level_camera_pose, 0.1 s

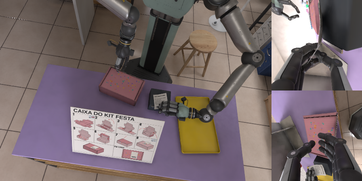R -1 912 591, -16 90 -39, 36 43 83, 8, tips 0 -13 144, 23 12 146, 0 12 146, -23 12 147. L 237 968 379, -96 20 20, 14 96 -26, 0, tips 0 2 142, 23 -2 144, 0 -10 147, -23 4 141. Base. Camera 1899, 9 89 44, 99 -10 0
R500728398484590461536543583008t500500500i500500500m500500500r500500500 L559742345404520520514596474000t500500500i500500500m500500500r500500500 B500500500

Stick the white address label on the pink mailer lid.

Ri500500501m500500501 L559733344404520519514595472000t500486492i500504498m500519492r500499501
